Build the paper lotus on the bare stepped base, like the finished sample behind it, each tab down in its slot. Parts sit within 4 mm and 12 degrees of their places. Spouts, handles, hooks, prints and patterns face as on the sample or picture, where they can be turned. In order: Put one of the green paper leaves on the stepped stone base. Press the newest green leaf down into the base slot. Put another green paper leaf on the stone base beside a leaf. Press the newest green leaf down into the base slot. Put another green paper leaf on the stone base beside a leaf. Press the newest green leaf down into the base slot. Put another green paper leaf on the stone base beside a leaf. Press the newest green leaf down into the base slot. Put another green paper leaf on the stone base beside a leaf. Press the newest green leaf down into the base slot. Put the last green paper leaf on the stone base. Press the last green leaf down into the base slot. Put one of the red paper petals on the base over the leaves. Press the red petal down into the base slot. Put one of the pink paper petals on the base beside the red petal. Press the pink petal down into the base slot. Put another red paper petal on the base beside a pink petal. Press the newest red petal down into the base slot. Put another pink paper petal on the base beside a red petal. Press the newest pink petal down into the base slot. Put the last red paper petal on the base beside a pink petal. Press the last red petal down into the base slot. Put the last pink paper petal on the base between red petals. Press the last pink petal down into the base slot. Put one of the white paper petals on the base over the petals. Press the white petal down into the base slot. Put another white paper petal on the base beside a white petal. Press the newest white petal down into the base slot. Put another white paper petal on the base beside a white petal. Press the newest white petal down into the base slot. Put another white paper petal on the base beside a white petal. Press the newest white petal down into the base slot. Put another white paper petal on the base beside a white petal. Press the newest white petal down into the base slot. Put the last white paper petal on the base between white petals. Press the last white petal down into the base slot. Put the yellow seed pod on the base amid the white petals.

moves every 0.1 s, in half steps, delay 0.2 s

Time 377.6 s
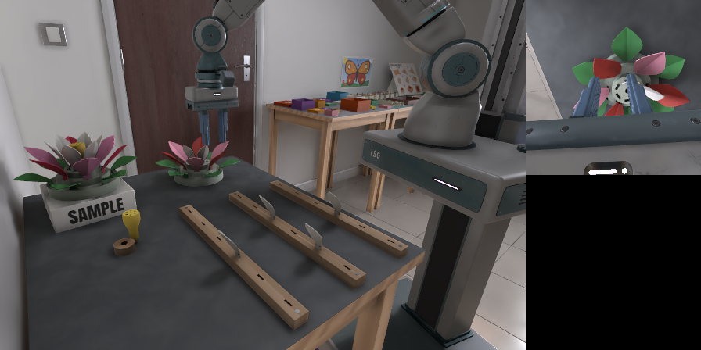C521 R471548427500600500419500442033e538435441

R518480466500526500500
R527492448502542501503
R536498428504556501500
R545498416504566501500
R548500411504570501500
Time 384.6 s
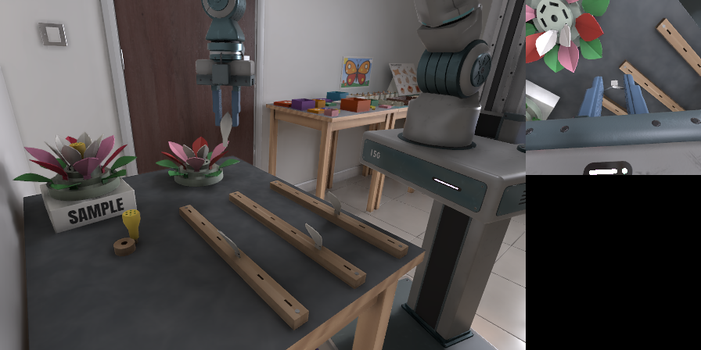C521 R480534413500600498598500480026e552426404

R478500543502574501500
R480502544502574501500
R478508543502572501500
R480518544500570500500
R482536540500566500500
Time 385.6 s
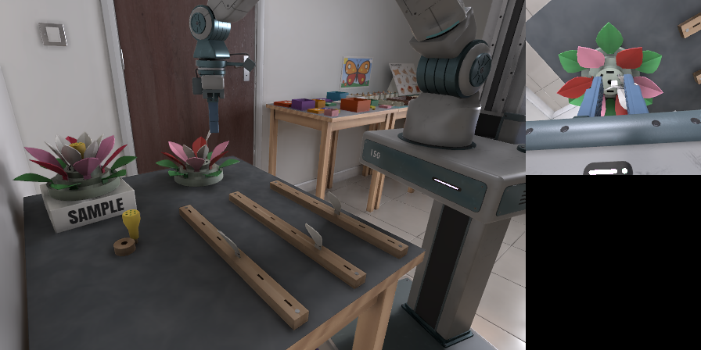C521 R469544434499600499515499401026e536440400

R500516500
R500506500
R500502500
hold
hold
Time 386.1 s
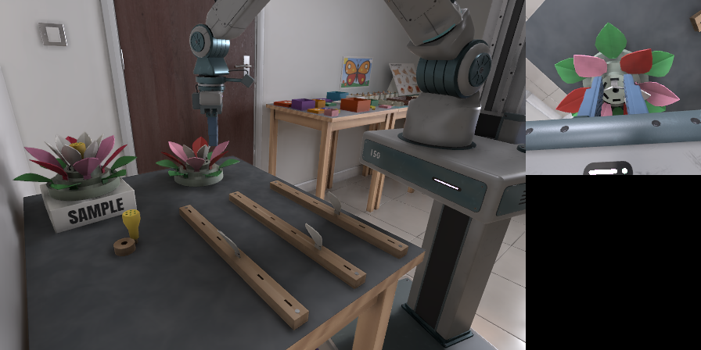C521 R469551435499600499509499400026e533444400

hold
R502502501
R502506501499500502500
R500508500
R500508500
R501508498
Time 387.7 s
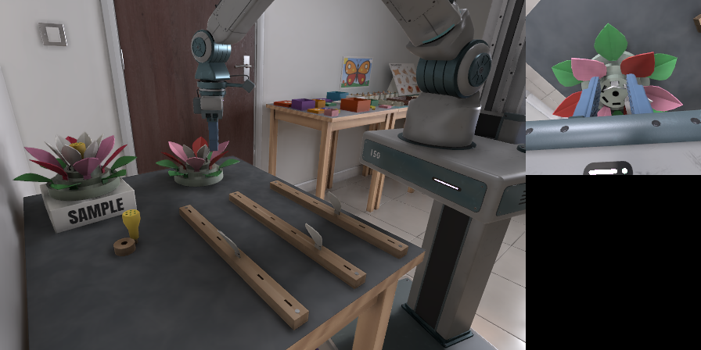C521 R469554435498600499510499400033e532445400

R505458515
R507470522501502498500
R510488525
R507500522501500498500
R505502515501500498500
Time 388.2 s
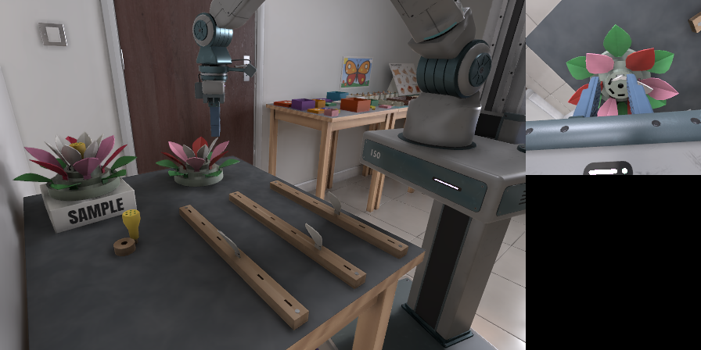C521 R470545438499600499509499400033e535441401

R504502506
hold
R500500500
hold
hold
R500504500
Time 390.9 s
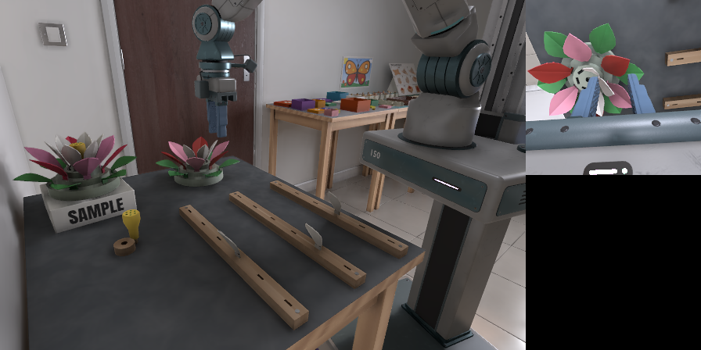C521 R473543426499600500560501420036e541436400

R511500432498428499500
R511500434498428499500
R510500431498426499500
R511500432498426499500
R511500432498428499500
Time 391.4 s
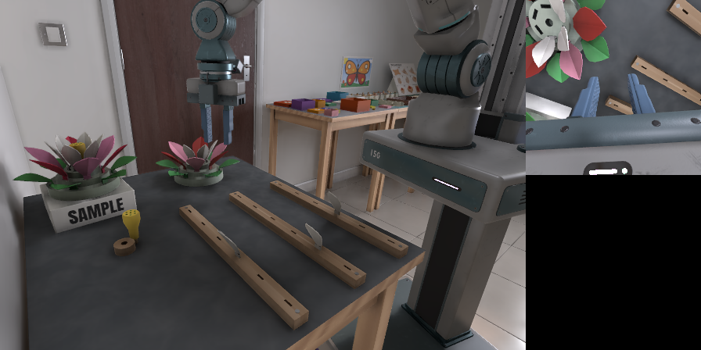C521 R476543408499600499597500474036e545432400

R511500434498428499500
R509500433498428499500
R511500434498426499500
R511500432499426497500
R511500432499428497500
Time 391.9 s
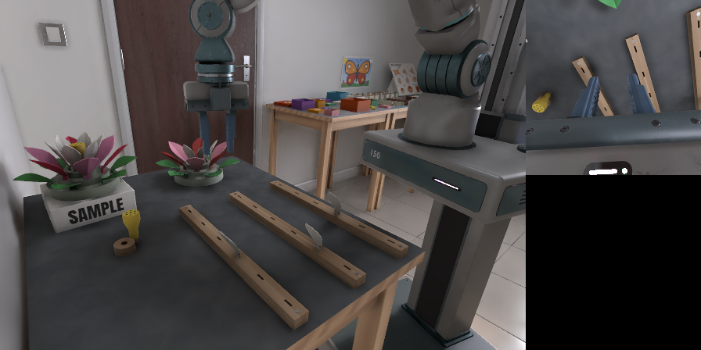C521 R479543391501600498592501539036e547431398

R510500431499428497500
R511500434499428497500
R511500434499428497500
R511500434498428499500
R511500434499426497500
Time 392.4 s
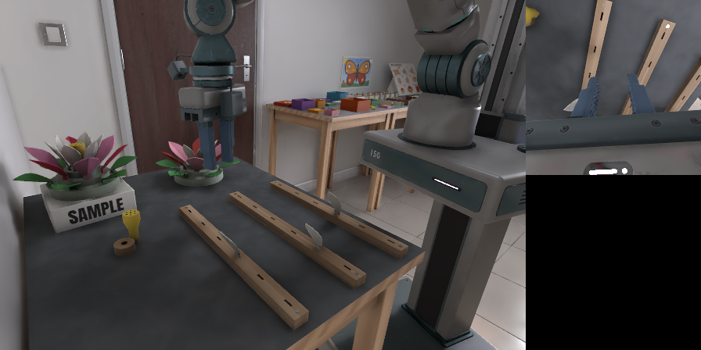C521 R482543373504600498548500588036e546433396

R511500434499426497500
R511502434501428498500
R511504434501428498500
R509514439498434499500
R508528448498442499500
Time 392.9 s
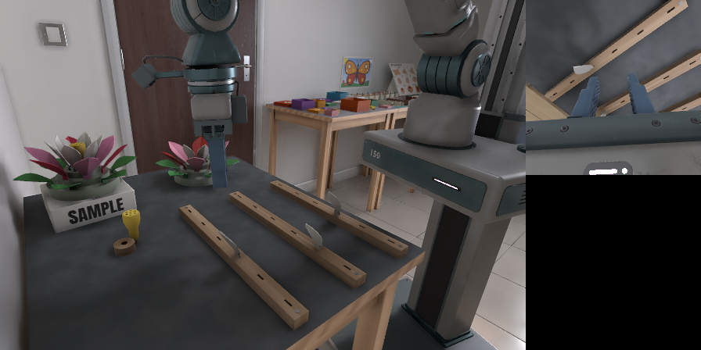C521 R485543356505600501484500599036e544436392

R505542462500458500500
R505548474500472500500
R502542488500486500500
R501530498
R500516500
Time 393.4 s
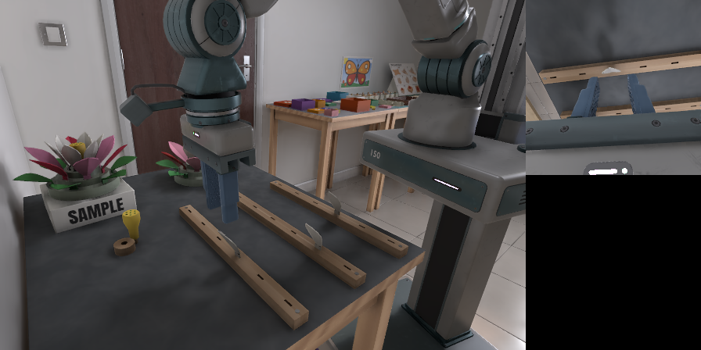C521 R487551344505600503442500581036e540443387

R500508500
hold
hold
hold
R502506501
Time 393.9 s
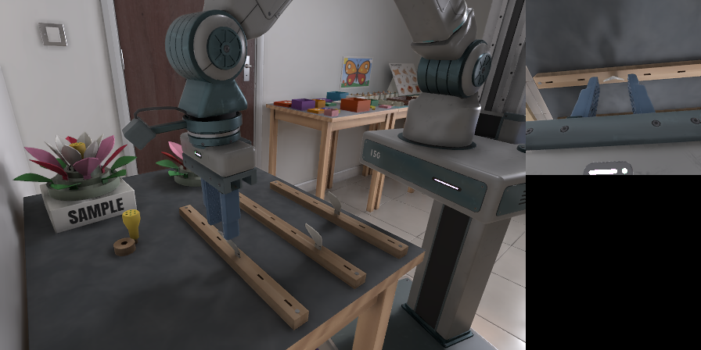C521 R487556343505600503440500580036e539446386

R503512503
R503520503
R501524503
R502524501498502499500
R502520501
R500512500500500500500
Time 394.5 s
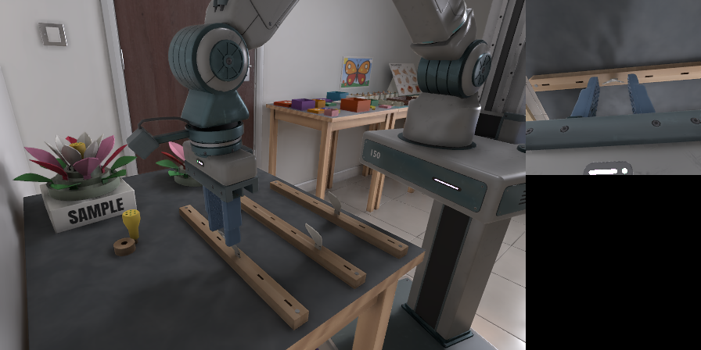C521 R487559344504600503440500580036e538447385

R500506500
hold
R500500500500500500497
R500500500500500500496
hold
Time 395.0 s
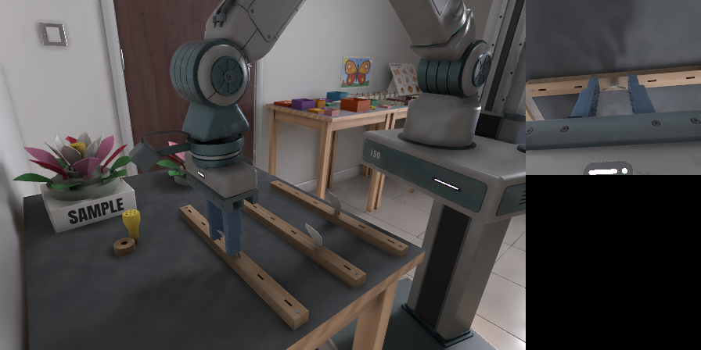C521 R487562344505600503440500580036e537448385

hold
hold
hold
R500500500500500500497
hold
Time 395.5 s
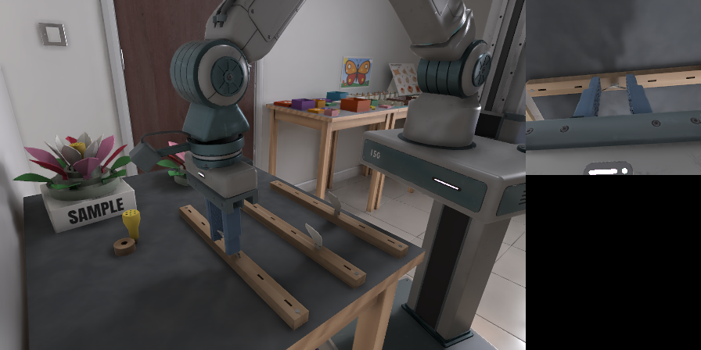C521 R487562343505600503440500580032e537449384

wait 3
R500500500500500500497
R500500500500500500496
R500500500500500500509
R500500500500500500497
R500498500
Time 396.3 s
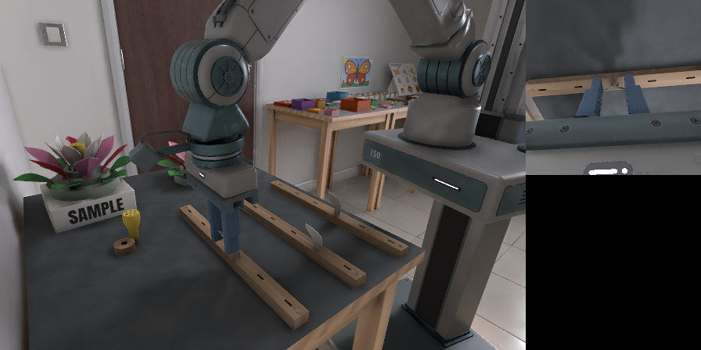C521 R487562343505600503440500580026e537449384

R500490500
R499474502500502500496
R498448506500504500509
R495424520500514500497
R491406537500528500509
R486406559499544502509
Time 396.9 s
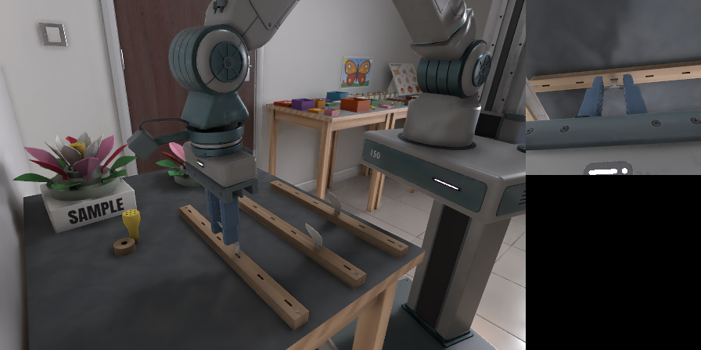C521 R487557344505600503441500581025e539446386

R481416576499558502500
R479440590500568500500
R477466596500572500500
R477486600500574500500
R478494598501574503500
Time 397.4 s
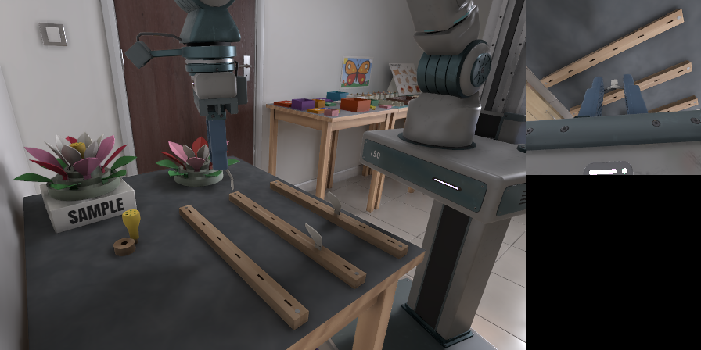C521 R483536360504600500480501598025e547433396

R478500598501574503500
R476500598502574501500
R475500599502574501500
R475500599502574501500
R478500598501574503500
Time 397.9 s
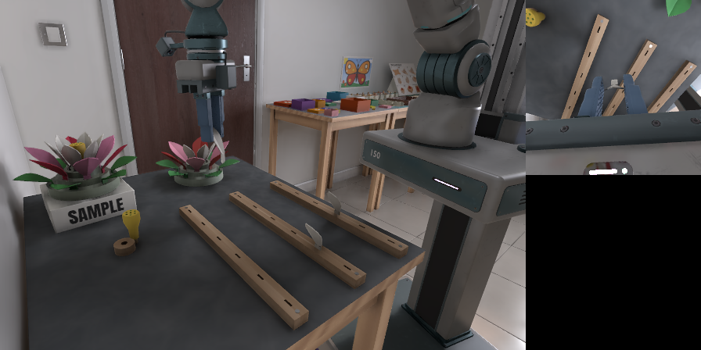C521 R477534385503600498545500589025e547429403

R478500598501574503500
R477500600502574501500
R475500599502574501500
R476504598502574501500
R478512598502574501500
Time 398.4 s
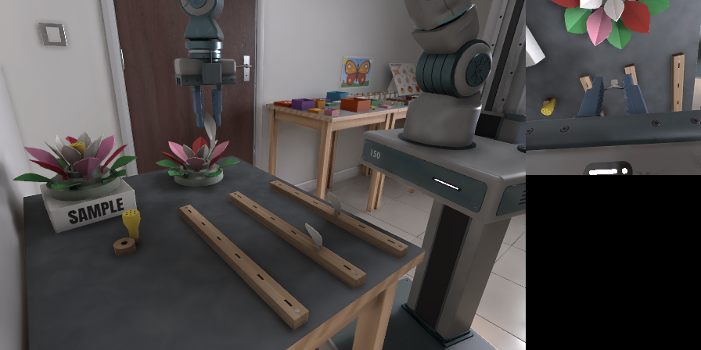C521 R471534411501600497591500541025e545430409

R479524596502572501500
R479542588502566501500
R483556572502554501500
R488562551502538501500
R493554531502524501500
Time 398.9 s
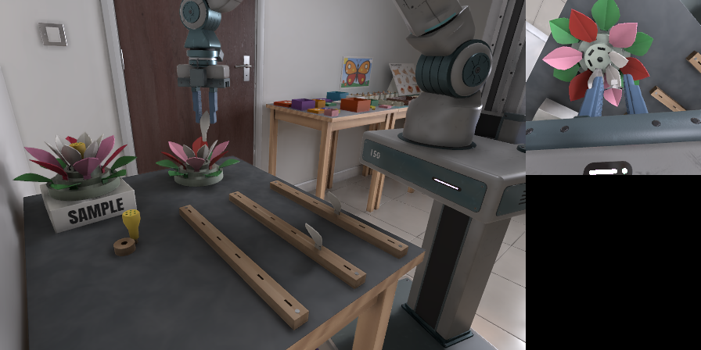C521 R465539436500600498597500477025e537436414

R497540514
R499526504
R500512500
R501504498500500500500
hold
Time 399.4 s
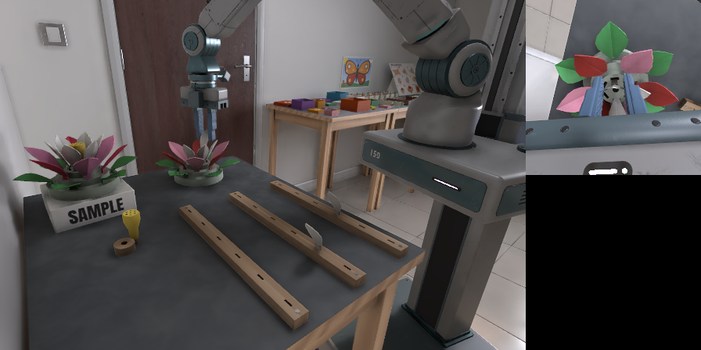C521 R463551444499600499591500458025e529443415

hold
hold
R502504501497500503500
R502506501494500504500
R501508503495502502500
R500508500
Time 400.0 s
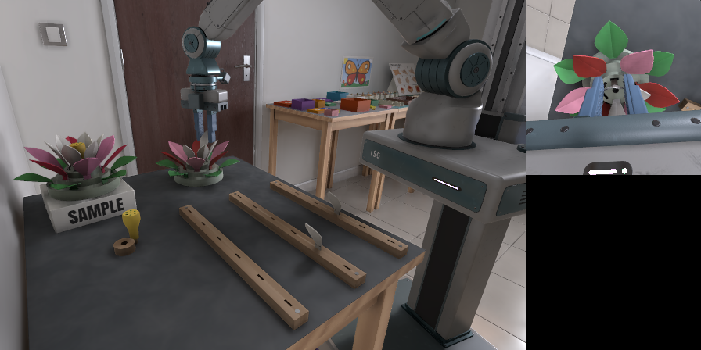C521 R463552443499600498591500458025e529443416

R500508500
R500506500
R500506500
R500504500500498500510
R500502500500498500508
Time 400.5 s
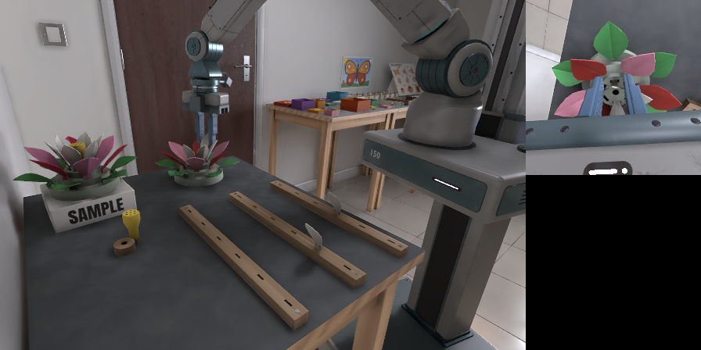C521 R463554444498600496590500457025e529444417

R500500500500500500500
R500500500
R500498500
R500486500
R500470500
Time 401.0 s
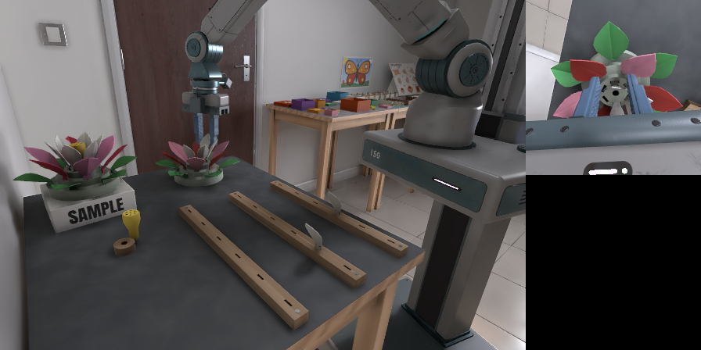C521 R463554444498600496591500458033e529444417

R496460505
R492460512503500499500
R484472520505500498500
R481486523506500496500
R485498518
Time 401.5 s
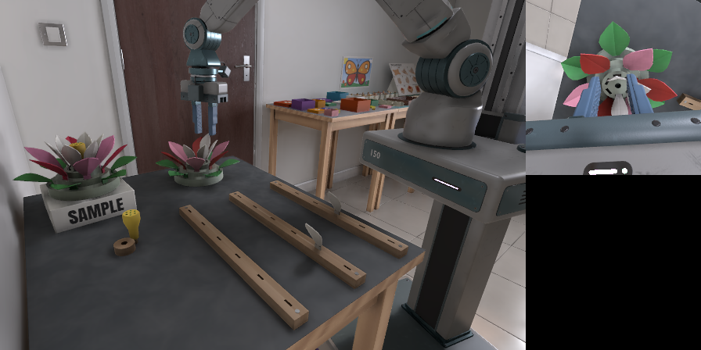C521 R462546445498600497591501458033e531442417

R492504512503500499500
R496504505
hold
hold
hold
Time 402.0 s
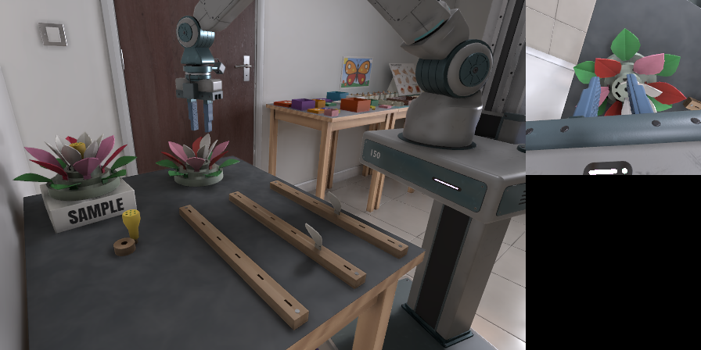C521 R459546449500600500591500458033e529444418

hold
R501504498501500498500
R501508498
R499512497
R500512500
R500512500
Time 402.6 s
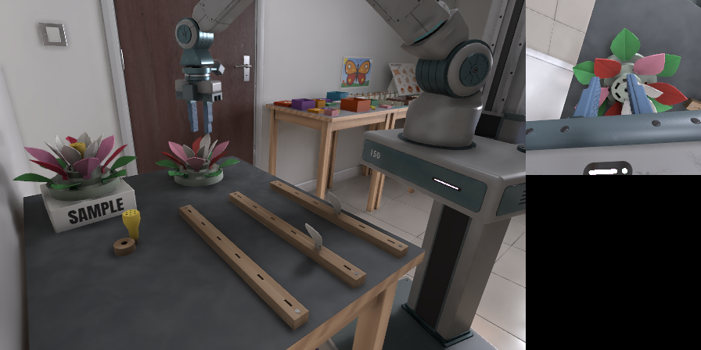C521 R459547448501600500591500458033e528445417

hold
hold
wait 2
R499494497
R501484498500498500500
R506472496499494502500
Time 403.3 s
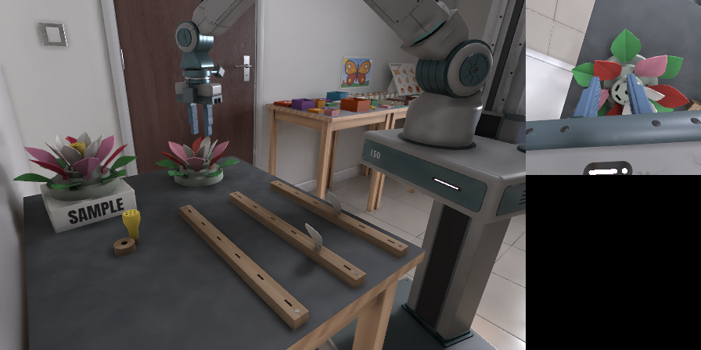C521 R459548448501600500591499458033e527446418

R512470489499488502500
R526480473500472500500
R543492458500456500503
R555498445498442499500
R565498436498434499500
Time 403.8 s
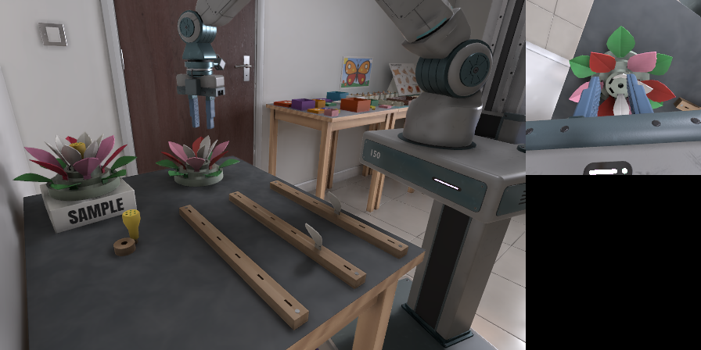C521 R462543446500600500595500468033e531441417

R568500433498428499500
R572500430498426499500
R571498432496426499500
R571498432497426497500
R569500431499428497500
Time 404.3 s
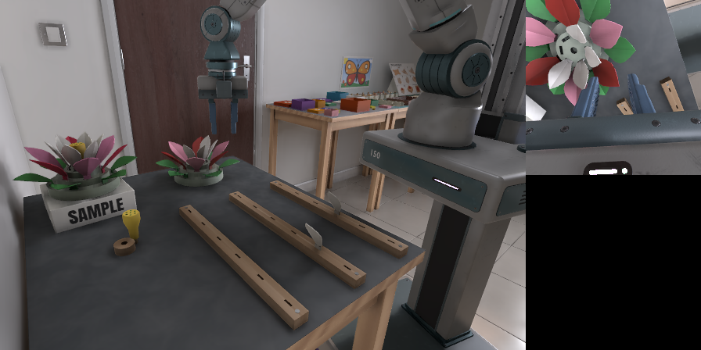C521 R478543429500600499596500526036e544429415

R572500430499428497500
R572500430499428497500
R571498432497426497500
R571500432497426497500
R571500432499428497500
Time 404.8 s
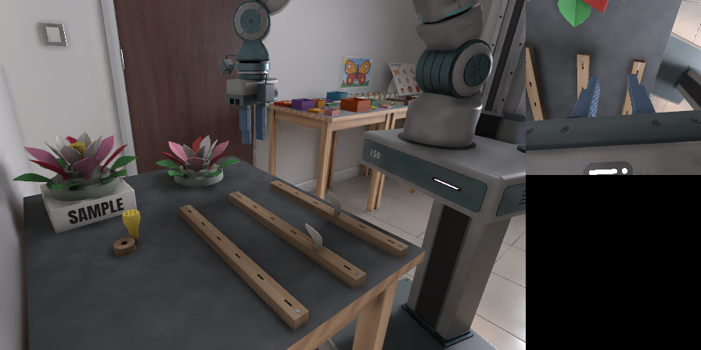C521 R497543412502600499560500580036e556421414

R571500432499428497500
R569498431499426497500
R568500433499426497500
R568504433501428498500
R565516436501434498500
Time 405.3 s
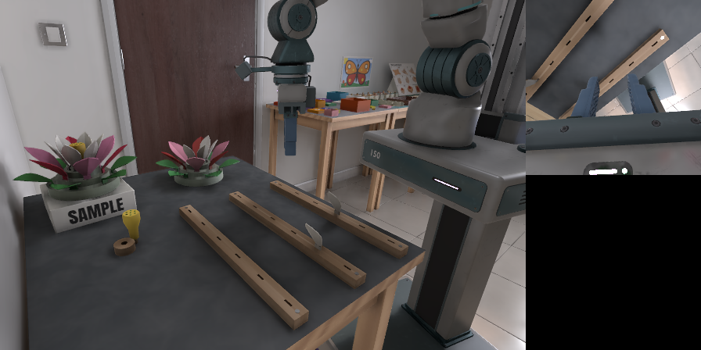C521 R516543394504600500497500600036e566417412

R558528444501442498500
R541542462501458498500
R526548475499472497500
R513542488499486497500
R506530496
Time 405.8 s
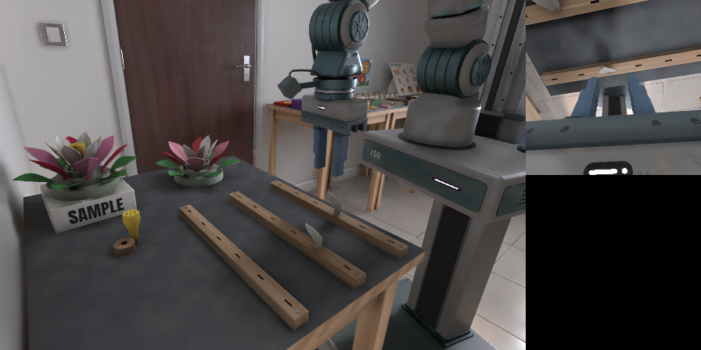C521 R531548379504600504445499584036e568417406

R502516501
R500508500
hold
hold
hold
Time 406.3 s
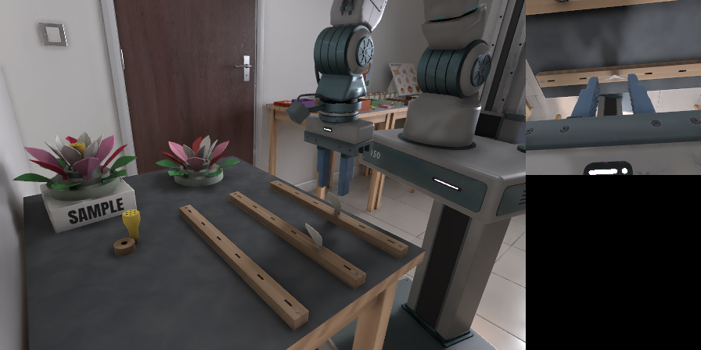C521 R533555378505600503440500580036e562420403

R501506503499500502500
R502514505
R502522505499500502500
R501524504499500502500
R499524502
R500520500
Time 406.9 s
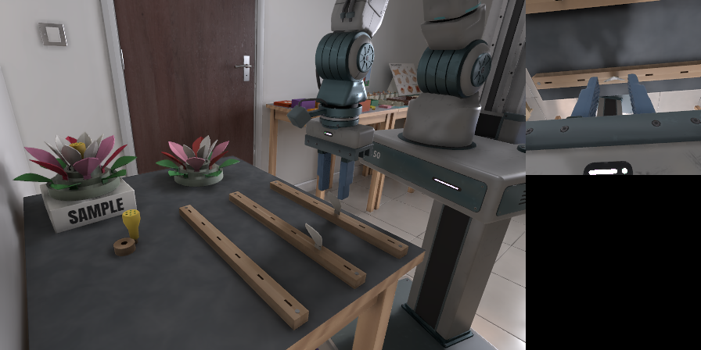C521 R533558378504600503440500580036e561421402

R500514500
R500506500
R500502500
hold
R500500500500500500497
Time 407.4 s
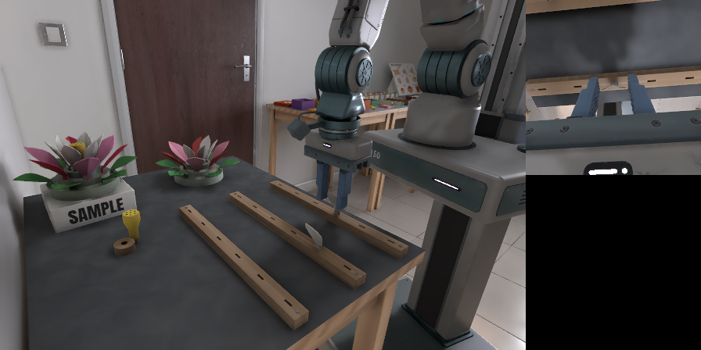C521 R533562379503600503440500580036e558424399

hold
R500500500500500500497
hold
hold
R500500500500500500497
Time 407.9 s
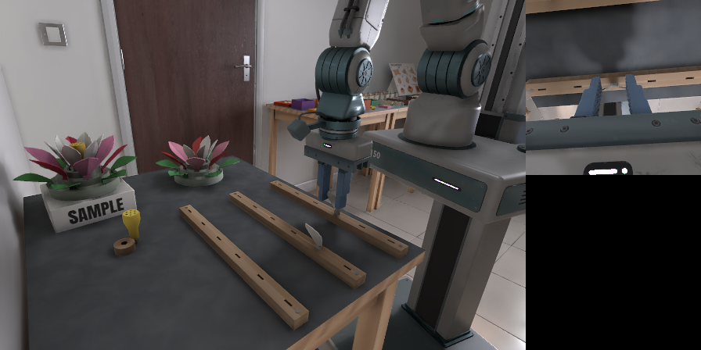C521 R533563378503600503440500580030e558424399

hold
hold
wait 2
R500494500
R499484502
R496460505500502500500
